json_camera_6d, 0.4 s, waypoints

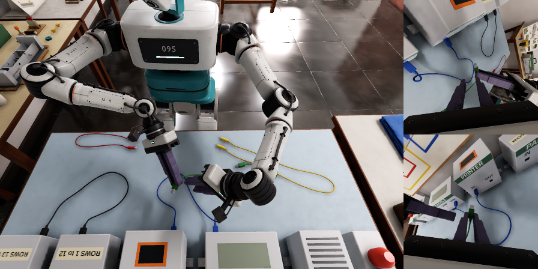R -85 156 681, 36 92 16, -72 16 67, 16. L -28 161 652, -58 18 79, -66 -67 -34, 30. Base. Camera 1544, -1 -57 -82
{"right": {"position": [-0.085, 0.156, 0.681], "rotation": [-0.593, 0.354, -0.723, -0.722, 0.162, 0.672], "gripper": 0.016}, "left": {"position": [-0.028, 0.161, 0.652], "rotation": [-0.468, 0.724, -0.506, -0.664, -0.666, -0.340], "gripper": 0.030}, "base": [0.000, 0.000, 0.000]}

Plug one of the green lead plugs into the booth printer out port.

{"right": {"position": [-0.125, 0.184, 0.686], "rotation": [-0.320, 0.400, -0.859, -0.921, 0.082, 0.381], "gripper": 0.000}, "left": {"position": [0.053, 0.122, 0.702], "rotation": [-0.800, 0.494, -0.341, -0.569, -0.804, 0.171], "gripper": 0.030}, "base": [0.000, 0.000, 0.000]}
